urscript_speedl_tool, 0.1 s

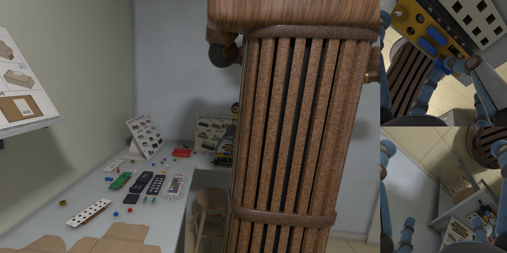R 751 266 1224, 0 100 0, -100 0 9, 195, tips 0 -110 179, 109 0 179, 0 109 179, -109 0 179. L 307 451 1286, 0 100 0, 13 0 99, 9, tips 0 13 179, 115 0 177, 0 -16 179, -116 0 177. Base. Camera 553, 1 23 97, 100 -4 0

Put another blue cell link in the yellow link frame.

speedl(in_tool([0.000, 0.000, 0.000, 0.00, 0.00, 0.00]), a=5) # right
rq_move(0) # right
set_thumb([0.000, 0.000, 0.000]) # right
set_index([0.000, 0.000, 0.000]) # right
set_middle([0.000, 0.000, 0.000]) # right
set_ring([0.000, 0.000, 0.000]) # right
speedl(in_tool([-0.020, 0.002, 0.025, -0.01, 0.00, -0.04]), a=5) # left
rq_move(255) # left
set_thumb([0.000, 0.000, 0.000]) # left
set_index([0.000, 0.000, 0.000]) # left
set_middle([0.000, 0.000, 0.000]) # left
set_ring([0.000, 0.000, 0.000]) # left
set_base([0.000, 0.000, 0.00])
